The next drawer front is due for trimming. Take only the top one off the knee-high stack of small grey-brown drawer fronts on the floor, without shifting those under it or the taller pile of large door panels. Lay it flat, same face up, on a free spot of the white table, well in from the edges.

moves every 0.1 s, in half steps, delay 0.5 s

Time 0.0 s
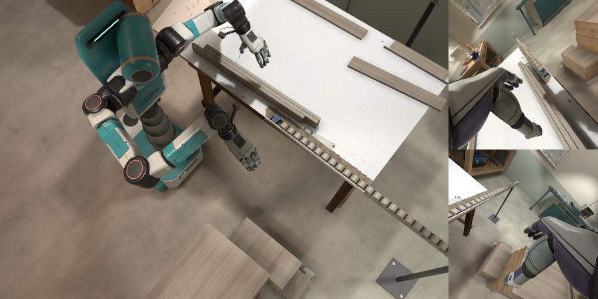C568 R496839381500600500576500435093t515490622i521603619m504605623r487605619l472601598e409817358 L505855495500600500424500565093t515510622i521397619m504395623r487394619l472398598e466866565

hold
R500504492500500496500 L512498498496496500500t500496500i500503501m500504500r500504500l500502501
R503512480502502492500 L530498497488488500500t500493500i500506502m500507500r500507500l500505503
R503524466505504486500 L554496494478478501500t500490500i500509503m500510500r500510500l500507504
R506534452505504480500 L576496493468470501500t500489500i500510503m500511500r500511500l500506503
R506540446507504478500 L590500491464466501500t500489500i500511502m500511500r500511500l501507503
R506540444507506478500 L596502490464466501500t500489500i500511501m500511500r500511500l501508503
R506540446507506476500 L601504488462468501500t500490500i500511501m500511500r500511500l501509503
R504542446507506476500 L607506484460468499500t500493500m500510500r500510500l500509503
R504544446507506478500 L609506474462466499500t500494500i500506500m500505500r500504500l500508502
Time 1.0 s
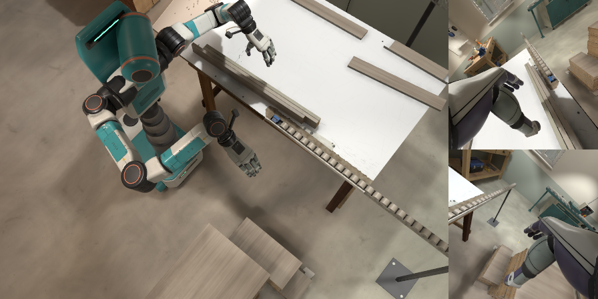C568 R497843376508600502574495433093t515490622i521603619m504605623r487605619l472601598e406820355 L514855494500599488417507555083t515502622i521404621m504403623r488403620l472404601e466867564

R504546448505506478500e460540487 L607504464464466499500t500495500i500503500m500504500r500503500l500502501
R502546450505508478500 L602500452468466497500t500499500l500502501
R502548452505508478500 L594492437470466499500i500501500
R502550452505508478500 L581484423474466501500t500501500i500499500
R502552454505508478500 L565482412478464503500t500492499i500505500m500503500
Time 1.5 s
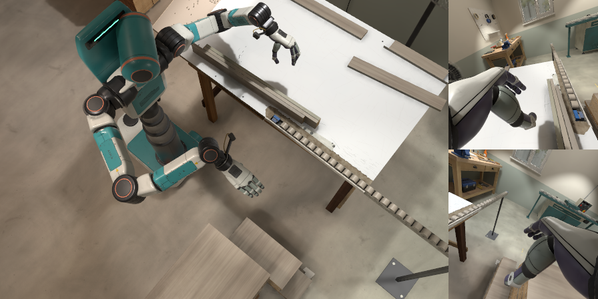C568 R500854361530595508568484429093t515490622i521603619m504605623r487605619l472602598e394833348 L543856489508589455404519522053t515487622i521419623m504420623r488419620l472416606e468871560

R500550456503510478500 L552480404482464505500t500498500i500501500m500499500e565500406
R499552460503512480500 L540478397482464507500t500492499i500504500m500502500
R501556464503514480500 L528478389482462511500t500502500i500498500m500498500
R503558466501518480500e491550516 L516482383481460515500m500499500
R503556470501520480500 L504488378481462517500
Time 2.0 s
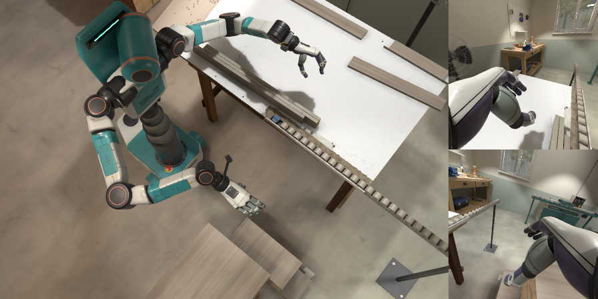C568 R502868347549587509559475423093t515490622i521603619m504605623r487605619l472602598e384846345 L569854472524574437403519486048t515485622i521421623m504422623r488421620l472419607e481867551

R505556476503522482500 L494498378479464519500
R507552484503524486500 L484510379479464521500t500501500
R506546488502526488500 L476522385477466523500
R506540492504526488500 L470534393475468523500
R508536498504528490500 L464548401473472525500e473500407
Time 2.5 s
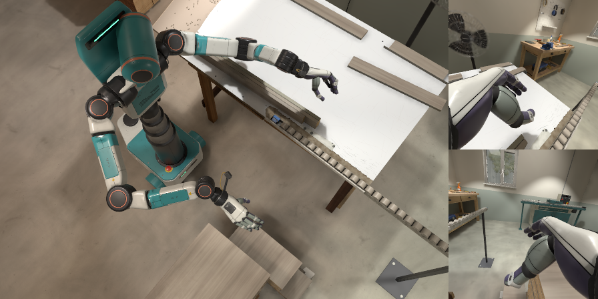C568 R503883336565576503542467416093t515490622i521603619m504605623r487605619l472602598e379859348 L579849442538567437413502450044t515481622i521422623m504422623r488421620l472420607e497868517

R510528500506528492500 L457558408473476525500
R508522502506528494500e537518529 L455566418473478525500
R506518500506530496500e537512527 L451574426471482525500
R506514502508528496500 L448580434469486525500
R506510504510528498500 L448586442471488525500
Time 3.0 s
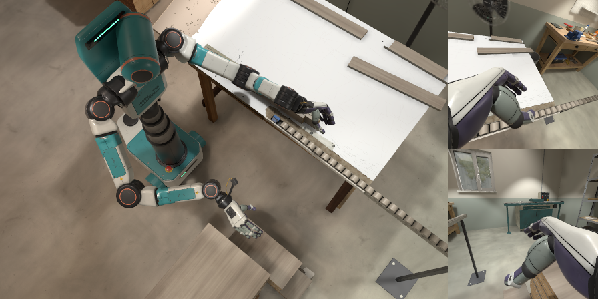C568 R505896332574567489517466407093t515490622i521603619m504605623r487605619l472602598e382874356 L574855410544562436436472429046t515483622i521422623m504422623r488421620l472420607e497867479

R504506502512528498500 L446588448471490525500
R502502498512528498500 L444590452469490523500
R502500498512526500500 L444592456469492523500e452552498
R500496496512526500500 L443594460471496521500
R498494496514526499500 L443596466471496521500
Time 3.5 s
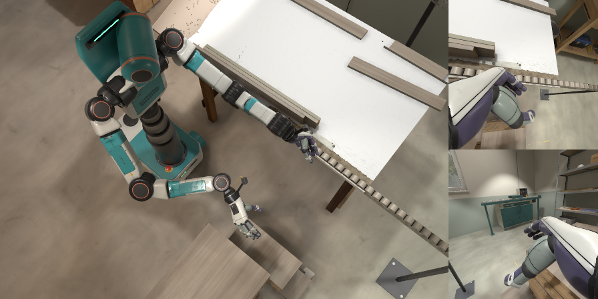C568 R507901331572565474490473404093t515490622i521603619m504605623r487605619l472602598e392879365 L561876389542554427460439432046t515483622i521422623m504422623r488421620l472420607e486873462

R498490494514526499500 L441598468469496521500
R496490494514526501500 L441598468469498521500e451546518
R496490492514526503500 L439598470469500519500e463540531
R496488492514526503500 L439598472469500519500e467536533
R494488494514524501500 L443588476471500517500e475528529
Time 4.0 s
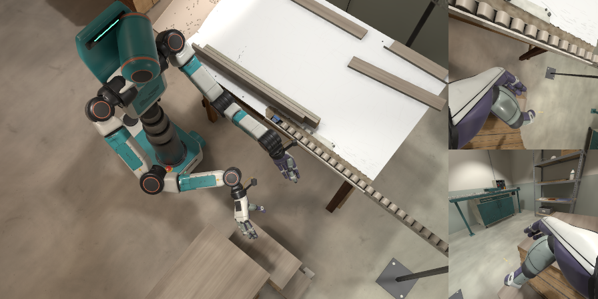C568 R507902330564568465465485408093t515490622i521603619m504605623r487605619l472602598e403880372 L545901375538540416481415451046t515483622i521422623m504422623r488421620l472420607e472887459

R496490494510518500500 L457568482478500513500e481520519
R496492494506512500500 L472542491486502509500
R498496498 L488518498
L498504500
hold
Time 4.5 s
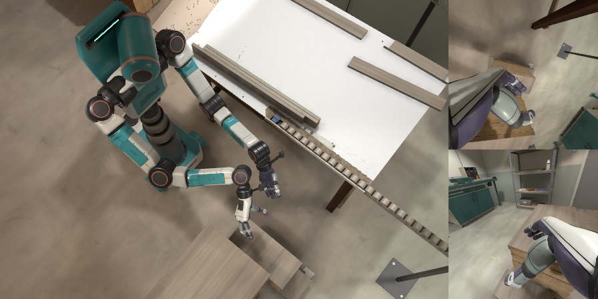C568 R506899328554574460443497418093t515490622i521603619m504605623r487605619l472602598e413875377 L528928366534520408499402478046t515483622i521422623m504422623r488421620l472420607e459899464

hold
hold
hold
R500502500 L500502502
R500510500e502514504 L500510502e498512500
R500520502e504532506 L498520500e498524500
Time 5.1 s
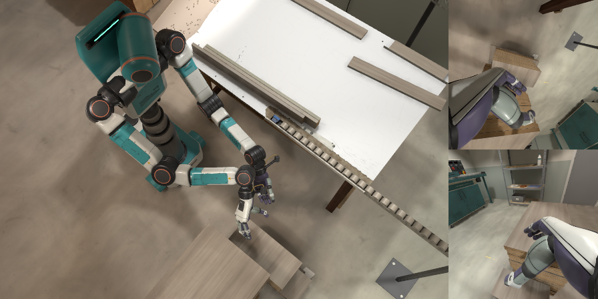C568 R506899327551575459437500422093t515490622i521603619m504605623r487605619l472602598e416871378 L523936364532514406505401487046t515483622i521422623m504422623r488421620l472420607e456901467

R500528502e504542508 L498528500e500532500
R500532500500500500500e504548506 L500532500e502538500
R500538500e504554506 L500538500e502544500
R500546500e504558506 L500546500e500546500
R498548500500500502500e504558508 L500548500e500546500
R498546500e504558506 L498546502e500546500
R500540500e502554502 L498540502e500546500
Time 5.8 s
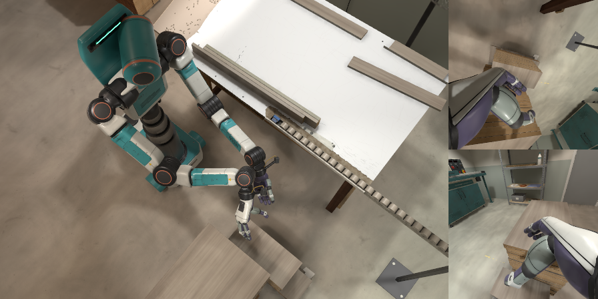C568 R506903327551575459437500422093t515490622i521603619m504605623r487605619l472602598e417877380 L523940364532514406505401487046t515483622i521422623m504422623r488421620l472420607e456906467

R500538502e502552500 L500538500e500546500
R500538502e504554502 L500538500e502546498
R500542500e504554502 L500540500502500502500e502546500
R500538500e504554500 L500538502e502546500
R500538500e504554502 L500538500500500500500e500548502
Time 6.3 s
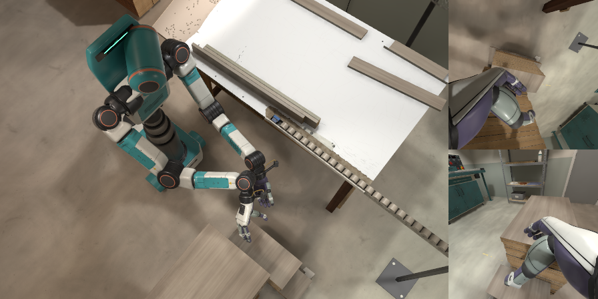C568 R505916327550576459437500422093t515490622i521603619m504605623r487605619l472602598e418893381 L523953364532514406505401487046t515483622i521422623m504422623r488421620l472420607e456918467

R500542500e504556502 L498542500e500548502
R500540500e504554500 L498540500e500548502
R500538500e504554500 L500538502e500548500
R500540500e504554502 L500540502e500548500
R500540502e504554502 L498540500e500548500
